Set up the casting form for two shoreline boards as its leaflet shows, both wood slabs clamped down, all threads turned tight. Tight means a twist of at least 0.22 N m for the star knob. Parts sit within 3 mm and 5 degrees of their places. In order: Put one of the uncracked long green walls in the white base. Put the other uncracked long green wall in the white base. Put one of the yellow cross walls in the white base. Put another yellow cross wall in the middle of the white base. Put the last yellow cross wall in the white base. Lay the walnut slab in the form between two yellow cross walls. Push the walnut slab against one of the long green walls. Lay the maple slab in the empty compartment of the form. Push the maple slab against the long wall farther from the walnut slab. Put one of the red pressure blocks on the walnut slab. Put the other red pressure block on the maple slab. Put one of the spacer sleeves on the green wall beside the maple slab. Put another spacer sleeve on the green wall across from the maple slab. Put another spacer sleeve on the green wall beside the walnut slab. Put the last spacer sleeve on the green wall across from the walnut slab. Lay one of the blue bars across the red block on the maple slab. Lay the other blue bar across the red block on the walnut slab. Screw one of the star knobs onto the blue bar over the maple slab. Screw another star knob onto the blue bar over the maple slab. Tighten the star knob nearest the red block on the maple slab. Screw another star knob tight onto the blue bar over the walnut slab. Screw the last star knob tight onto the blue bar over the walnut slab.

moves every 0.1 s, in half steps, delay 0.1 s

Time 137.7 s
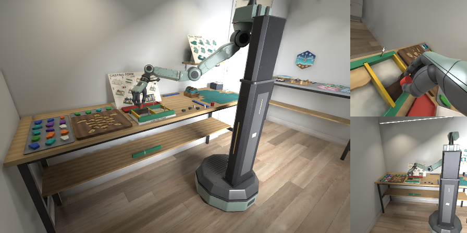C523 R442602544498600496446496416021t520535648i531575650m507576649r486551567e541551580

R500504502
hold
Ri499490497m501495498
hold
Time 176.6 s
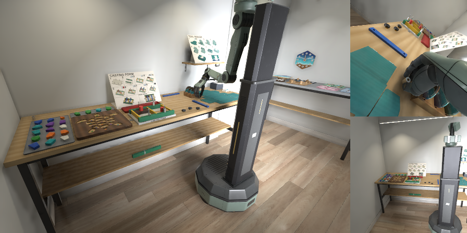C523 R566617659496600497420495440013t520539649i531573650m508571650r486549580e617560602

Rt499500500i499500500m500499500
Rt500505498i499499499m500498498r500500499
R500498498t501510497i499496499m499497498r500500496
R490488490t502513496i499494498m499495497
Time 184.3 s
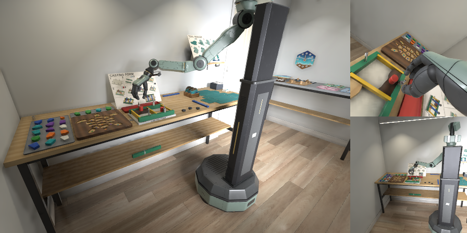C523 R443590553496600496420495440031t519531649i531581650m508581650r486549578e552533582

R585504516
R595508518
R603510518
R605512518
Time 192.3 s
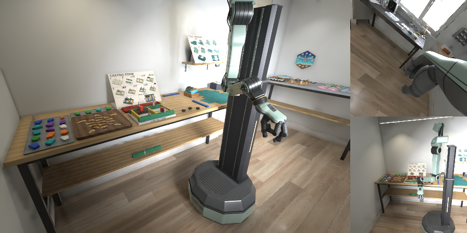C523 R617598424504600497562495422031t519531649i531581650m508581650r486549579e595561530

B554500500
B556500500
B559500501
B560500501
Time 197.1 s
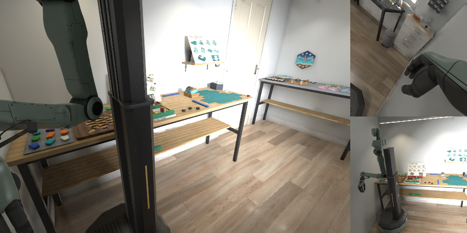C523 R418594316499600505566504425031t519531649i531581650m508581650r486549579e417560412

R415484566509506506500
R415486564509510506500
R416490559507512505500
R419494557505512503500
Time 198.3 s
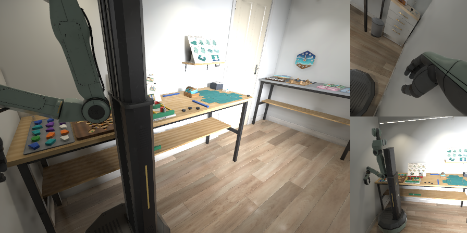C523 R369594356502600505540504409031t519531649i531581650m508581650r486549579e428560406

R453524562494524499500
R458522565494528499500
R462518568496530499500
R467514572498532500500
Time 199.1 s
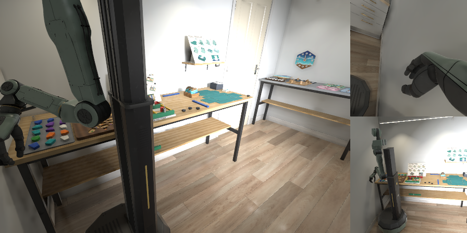C523 R353601384503600495498495400031t519531649i531581650m508581650r486549579e429560398

R477500570502536500500
R475498570504538501500
R473498570504538501500
R467498572504538499500
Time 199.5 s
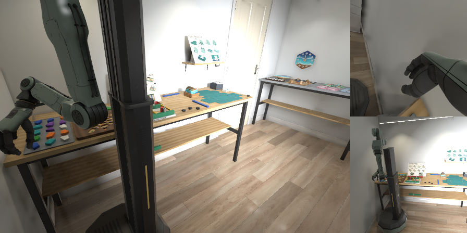C523 R348600399501600494470495405031t519531649i531581650m508581650r486549579e427560395

R463498572502536500500
R455500574502536500500
R450500577504538499500
R444500576504538499500
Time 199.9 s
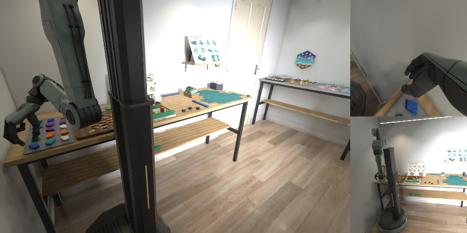C523 R340600415500600494445495417031t519531649i531581650m508581650r486549579e421560397

R440502577502538502500
R436502578502538502500
R434502578502538502500
R430500579502536502500
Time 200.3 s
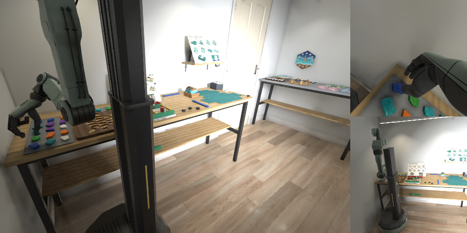C523 R325601434499600496421496439031t519531649i531581650m508581650r486549579e409561405

R430500581502538502500
R434500578502538502500
R436500578502538502500
R436498578502538502500
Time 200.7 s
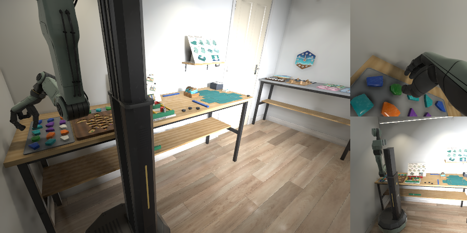C523 R312601450498600496408497460031t519531649i531581650m508581650r486549579e402560412

R437498575502538502500
R439498575503538504500
R439496575503538504500
R441496575504538501500
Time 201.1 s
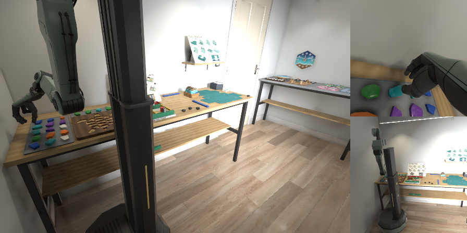C523 R299601467497600497401496488031t519531649i531581650m508581650r486549579e393557420

R441496575504538501500
R443496574502536502500
R443496574502536502500
R443496574504538501500
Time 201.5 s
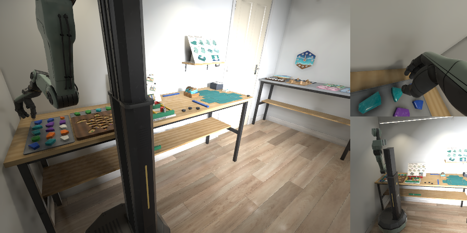C523 R286600483496600499401497516031t519531649i531581650m508581650r486549579e383552428

R443496574504538501500
R440498579502536502500
R440502579502534502500
R450508567504528501500
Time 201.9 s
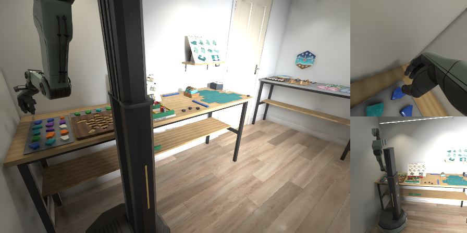C523 R274600501497600500410497542031t519531649i531581650m508581650r486549579e371544437

R459514553504522501500
R464516546502518502500
R474522534502514502500
R485534517502508502500
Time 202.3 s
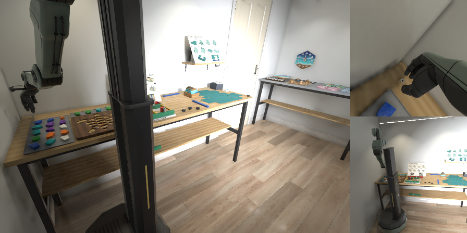C523 R264603514497600502419497558031t519531649i531581650m508581650r486549579e359533446

R495534505
R498516500
R500504500
hold
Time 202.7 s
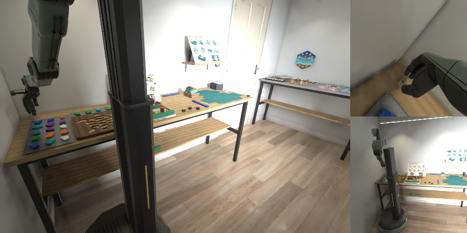C523 R262609516497600502421496561031t519531649i531581650m508581650r486549579e355528449

hold
hold
hold
Re504514497
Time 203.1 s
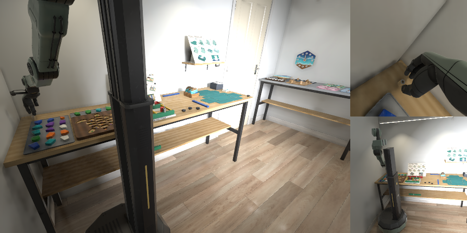C523 R262609516496600503421496561031t519531649i531581650m508581650r486549579e355527449

R500498498e505524495
Re507530495
Re507534495
R500500500e507538495
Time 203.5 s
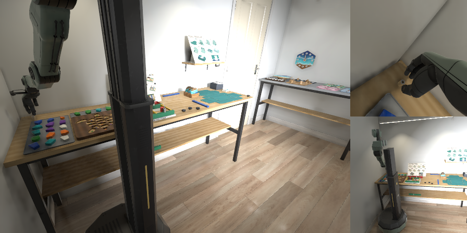C523 R262609516496600503421495561031t519531649i531581650m508581650r486549579e357534448

Re505540495
Re505544495
Re506546497
Re504546497
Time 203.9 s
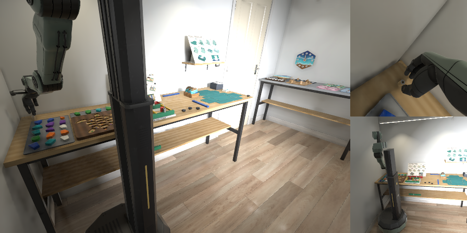C523 R262609516496600503421495561031t519531649i531581650m508581650r486549579e358541447

Re502544498
Re502542500
Re500540500
Re498538500
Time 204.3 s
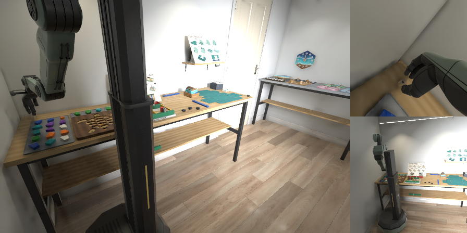C523 R262609516496600503421495561031t519531649i531581650m508581650r486549579e358554446

Re498538500
R500500500e498534502
Re498530502
Re496524503
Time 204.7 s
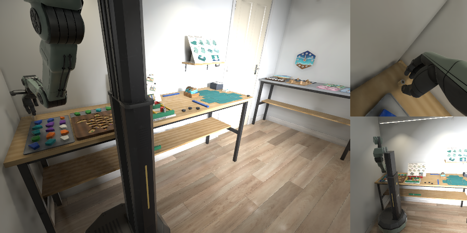C523 R262609516496600503421495561031t519531649i531581650m508581650r486549579e358560446

Re498520502
R500500500e498516500
Re498512500
R500502500
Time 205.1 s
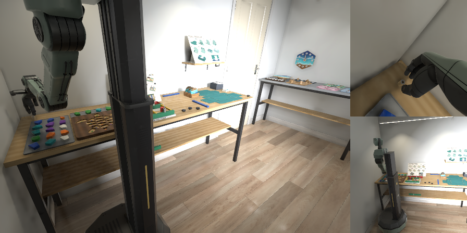C523 R262609516496600503421495561031t519531649i531581650m508581650r486549579e358565447

hold
hold
hold
R500518498t501504499i500498500m500498500
R497534496t501507499i500495500m500495500
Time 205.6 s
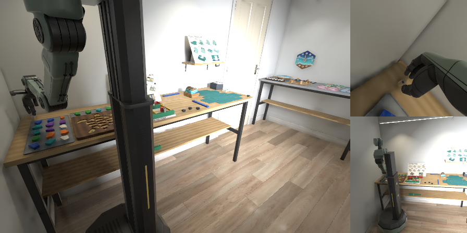C523 R262610516496600503421495561031t519531649i531581650m508581650r486549579e358565447

R497536494
R497526496t500504500i500495500m500495500
R500518498t500502500i500495500m500495500
R500510500t500502500i500495500m500495500
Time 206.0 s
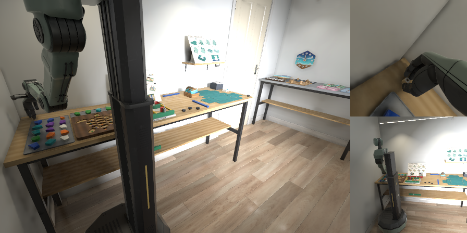C523 R262616516497600503421496561019t520538648i531576650m508576650r486549579e358566446

Rt500503500i500495500m500495500
Ri500495500m500495500
Rt499503500i500495500m500495500
R500500500500502500500t500499500i499499500m500495500
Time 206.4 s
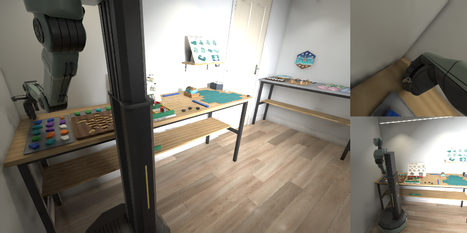C523 R261618516496600503421496561011t520540648i531570650m508570650r486549579e358566446

Rt500503499i499499499m500499499
R502498498t501508497i499497498m500498498r500500498
R509484492t501514496i499494498m500497497r500500496
R520470486
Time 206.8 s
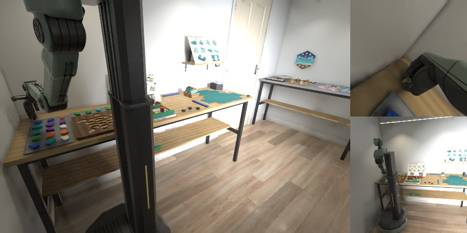C523 R262617516497600503421496561009t520540648i531569650m508568650r486549579e358566446

R537462472t501511497m499495498r500500497
R552460461r500500497
R559458456r500500497
R564458451t502510497r500501497
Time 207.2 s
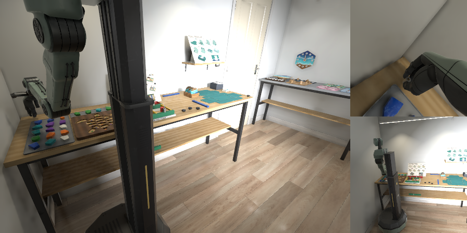C523 R269610510496600503421495562007t519542648i531569650m508568649r486549574e364573441

R569460448m500496498r500501497
R573458445
R575456445i499493497r500501497
R573458445
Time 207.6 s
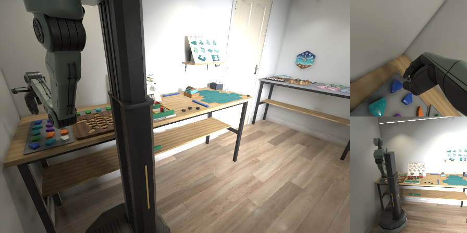C523 R284600499496600504421494562007t520542648i531569650m508567649r486550571e374582433

R573460445
R573462447i498494498r500501498
R564472453
R546488465
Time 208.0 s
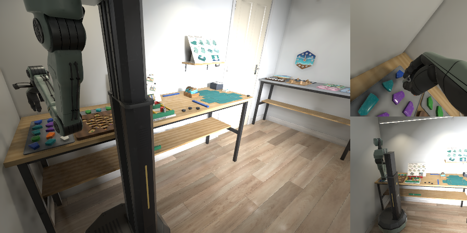C523 R301591486495600504421494561006t520542648i531568649m508567649r486551568e383587426

R527500481
R511502494
hold
hold
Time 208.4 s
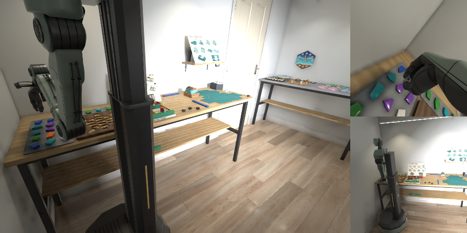C523 R308589481496600503421495561007t520542648i531569650m508567649r486552567e387589423

hold
hold
B497500499
B492500498
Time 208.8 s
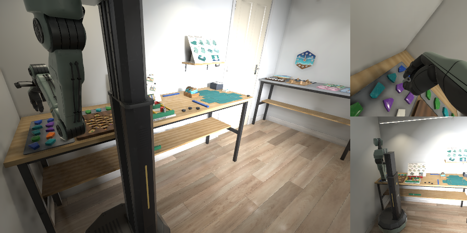C523 R308589481497600503421496561007t520542648i531569650m508567649r486552567e387589424

B487500497
B483500497
B479500496
R500500500 B476500495
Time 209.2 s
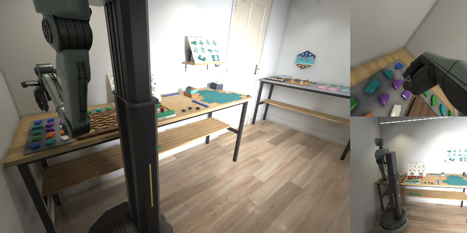C523 R313589486497600503422496562007t520542648i531569650m508567649r486552567e391589427

B472500494
B468500493
B464500492
B460500492
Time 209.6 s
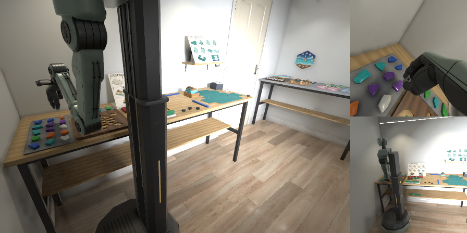C523 R325590496497600503423496564007t520542648i531569650m508567649r486552567e402589435

B457500491
B455501491
Rt501510497i499493498m500497499 B452501490
B448501491
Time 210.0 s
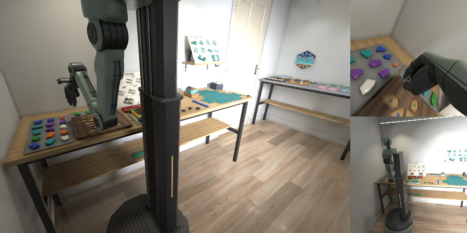C523 R344589510497600503425496566007t520542648i531569650m508567649r486552567e418589446

B446500491
B444501490
B442501488
B440501489
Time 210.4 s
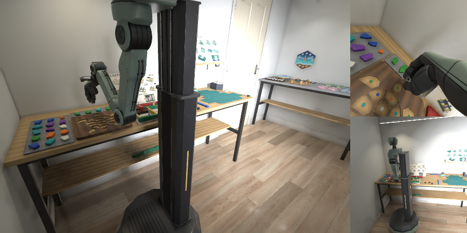C523 R371589529497600503427496569007t519542648i531568650m508568649r486552567e445589464

B438501489
B437501488
B437501489
B436501488
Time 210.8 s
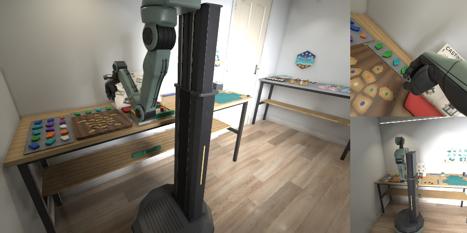C523 R395589545497600503430496571007t519542648i531568650m508568649r486552567e463589476

B434501488
B434501488
B435501488
B435501488
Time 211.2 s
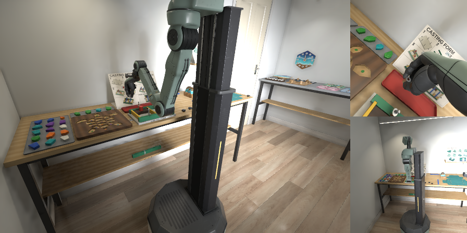C523 R428589565497600503433496574007t519542648i531568650m508568649r486552567e497589495

B435501488
B436501488
B437501488
B438501489
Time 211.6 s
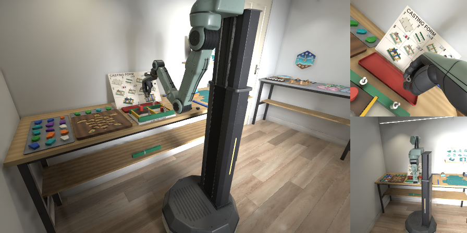C523 R454589579497600503436496576007t519542648i531568650m508568649r486552567e517589505

B440500489
B442500489
B445501488
B447501488
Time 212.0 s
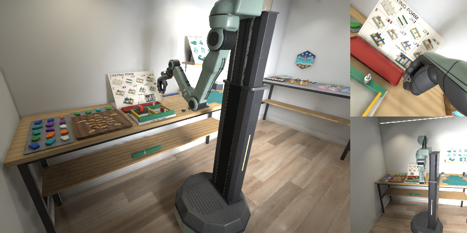C523 R482589593497600503438496578007t519542648i531568650m508568649r486552567e543589517

B449500491
B452500492
B455500491
Rt502510497i498492497 B458500491
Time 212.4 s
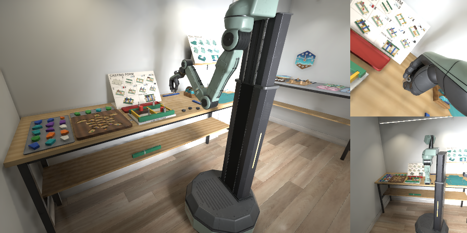C523 R509589606497600504441496580007t519542648i531568650m508568649r486552567e569589529

B461500492
B465500492
B469500493
Rt502506499i498495498m500499500 B472500494
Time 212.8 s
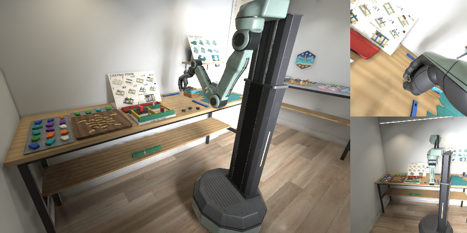C523 R526589613497600504443496582006t519542648i531568650m508568649r486552567e585589535

B476500495
B480500496
B484500496
B489500497
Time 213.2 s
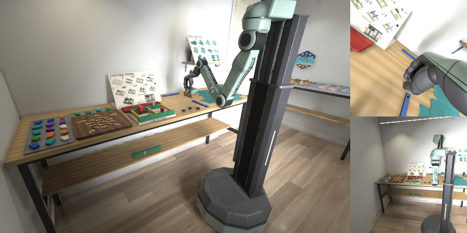C523 R535589617497600504444496582008t519541648i530569650m508568650r486552567e592589537

B493500498
hold
B499500497
B500500490
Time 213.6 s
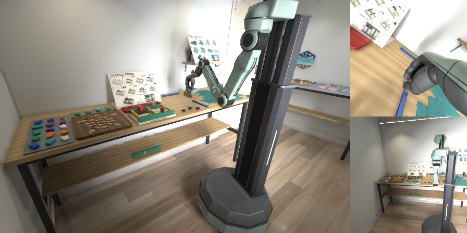C523 R538589618497600504444496583008t519541648i530569650m508568650r486552567e596589539

B500500482
B500500473
R502500502 B500500466
B500500459
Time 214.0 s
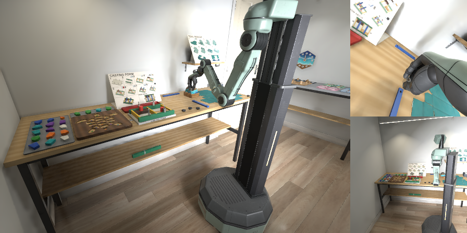C523 R545589624498600504450496586008t520541648i530569650m508568650r486552567e597589541

B500500454
B500500448
B500500444
B500500440
